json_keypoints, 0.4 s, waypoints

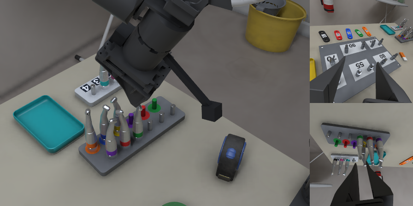R 372 -171 129, 52 3 -85, -24 97 -10, 22. L 300 376 134, 73 -53 -43, -58 -82 4, 75. Camera 79 142 528, 46 -56 -69, -75 -66 2
{"right": {"points": [309.7, -174.9, 231.2, 377.4, -191.2, 131.2, 367.4, -150.2, 126.7]}, "left": {"points": [212.4, 440.3, 185.1, 272.3, 337.3, 135.4, 327.1, 414.9, 131.6]}}

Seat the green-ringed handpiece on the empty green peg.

{"right": {"points": [309.8, -175.1, 205.9, 376.9, -192.0, 105.6, 367.0, -151.0, 101.0]}, "left": {"points": [212.4, 440.3, 185.1, 272.3, 337.4, 135.5, 327.1, 414.9, 131.7]}}
